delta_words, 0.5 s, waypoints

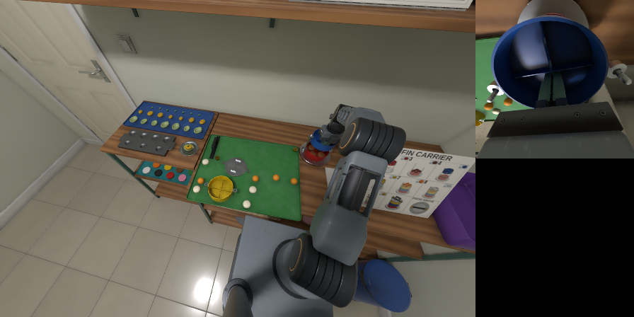R 441 622 520, 1 100 1, 99 -1 -10, 1. Base. Head 14 55. Camera 744, 0 82 57, 100 0 0

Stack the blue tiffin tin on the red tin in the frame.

R down 48 away 1 tipaway 0 close 1
